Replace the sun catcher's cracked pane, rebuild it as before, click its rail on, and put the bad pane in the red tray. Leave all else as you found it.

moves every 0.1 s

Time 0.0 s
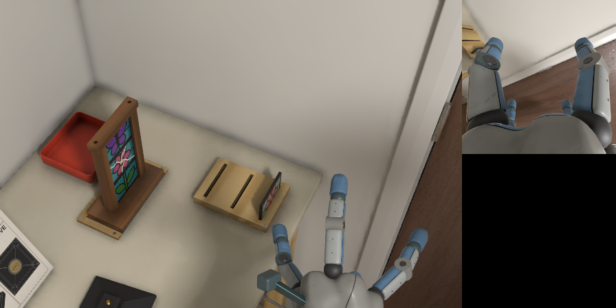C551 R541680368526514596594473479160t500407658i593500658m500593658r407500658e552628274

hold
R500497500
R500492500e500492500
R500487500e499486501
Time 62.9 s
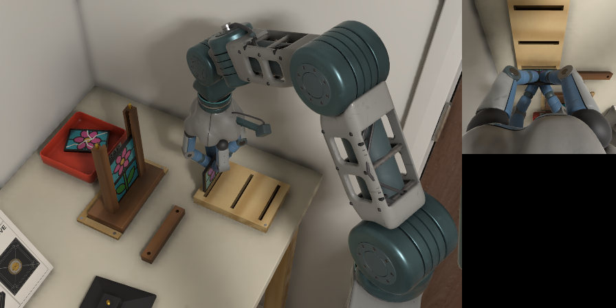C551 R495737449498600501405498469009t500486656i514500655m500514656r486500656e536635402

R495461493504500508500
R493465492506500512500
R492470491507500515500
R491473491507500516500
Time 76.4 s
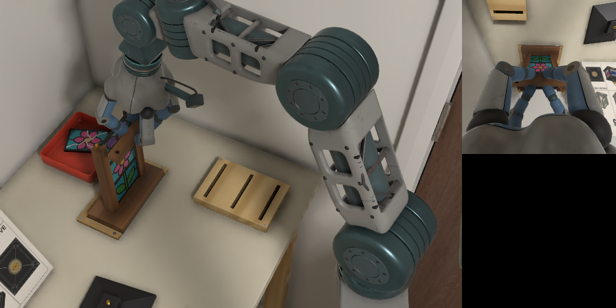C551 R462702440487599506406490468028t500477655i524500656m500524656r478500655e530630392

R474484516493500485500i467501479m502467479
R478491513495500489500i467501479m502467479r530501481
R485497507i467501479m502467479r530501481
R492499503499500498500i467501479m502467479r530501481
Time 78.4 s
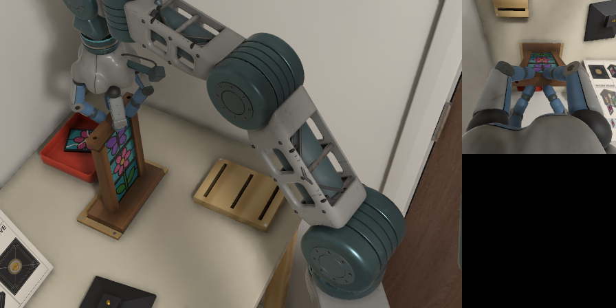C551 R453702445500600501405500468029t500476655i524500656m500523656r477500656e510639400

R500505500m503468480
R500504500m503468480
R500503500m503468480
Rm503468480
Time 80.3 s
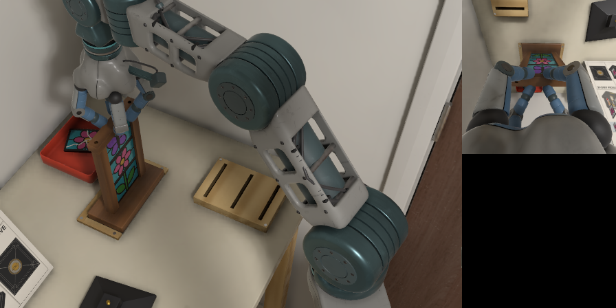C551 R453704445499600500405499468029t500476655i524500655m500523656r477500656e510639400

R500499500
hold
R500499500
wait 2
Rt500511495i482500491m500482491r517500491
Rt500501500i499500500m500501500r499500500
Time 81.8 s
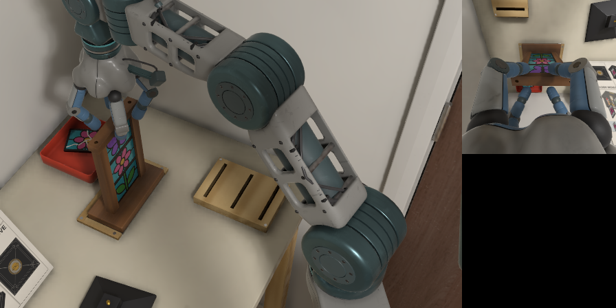C551 R453703445500600500405500468054t500463657i536500657m500536657r463500657e510639400

R501481499501500502500
R504477498502500505500
R508478496504500509500t500499500i501500500m500501500
R510485495506500513500
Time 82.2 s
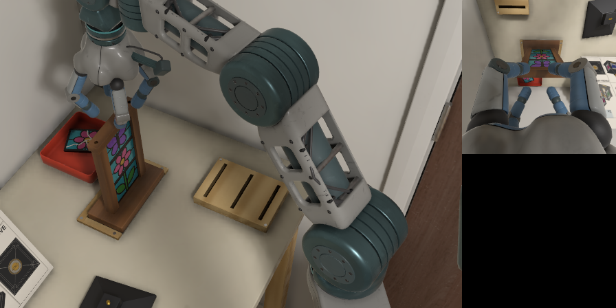C551 R454695444493600504405494468054t500463658i537500657m500537657r463500657e516635398

R510491494507500515500t500497500i503500500m500503500r497500500
R510493494507500516500
R510494493507500516500t500494500i506500500m500506500r494500500
R511494493508500516500
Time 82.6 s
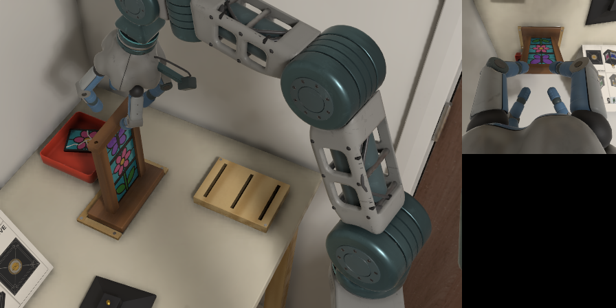C551 R457692442471595515409477467062t500459658i540500657m500540657r460500658e534627389

R513494492507500515500t500491500i509500500m500509500r491500500
R514494491506500512500
R516494490504500508500t500490500i510500500m500510500r489500500
R516494490t500492500i509500500m500509500r491500500
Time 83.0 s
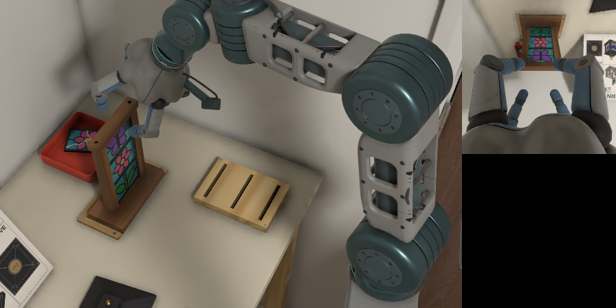C551 R463689438455586523414465464080t500450658i549500657m500549657r451500658e550623381

R519494488t500491500i510500500m500510500r490500500
R523495485499499499500
R523495486
R517497490499500499500
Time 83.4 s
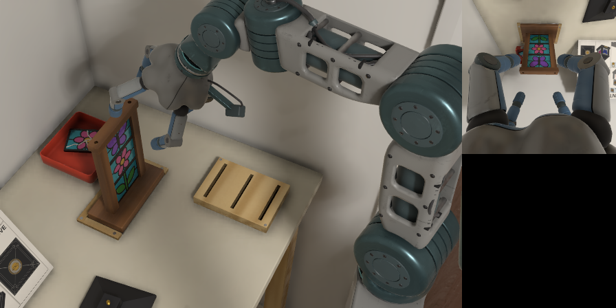C551 R472686433454586523414464463098t500441658i558500657m500558657r441500658e559622375

R509499494
hold
hold
R500500500
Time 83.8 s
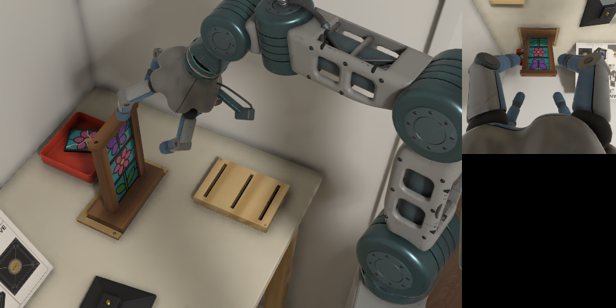C551 R474686431455586523414464464099t500441658i559500657m500559657r441500658e561622374

R500500500
hold
hold
hold
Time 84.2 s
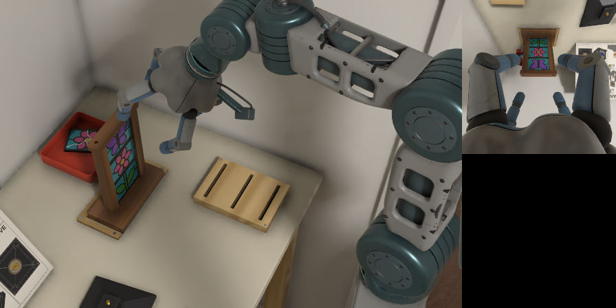C551 R474686431455586523414464464099t500441658i559500657m500559657r441500658e561622374

hold
hold
hold
hold
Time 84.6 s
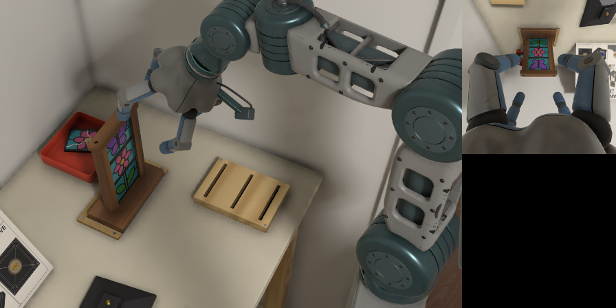C551 R474686431455586523414465464099t500441658i559500657m500559657r441500658e561622374

done
